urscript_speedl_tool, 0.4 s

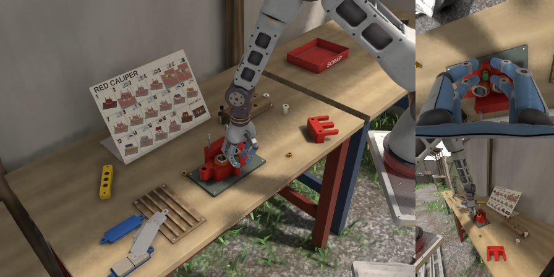R 65 837 974, 0 100 0, -90 0 -45, 19, tips 18 -18 147, 18 18 147, -18 18 147, -18 -19 147. Base. Camera 1752, -3 61 79, 100 5 0

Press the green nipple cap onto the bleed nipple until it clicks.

speedl(in_tool([-0.001, 0.003, -0.021, 0.00, 0.00, 0.00]), a=5)
rq_move(216)
set_thumb([0.000, 0.000, 0.000])
set_index([0.000, 0.000, 0.000])
set_middle([0.000, 0.000, 0.000])
set_ring([0.000, 0.000, 0.000])
set_base([0.000, 0.000, 0.000])
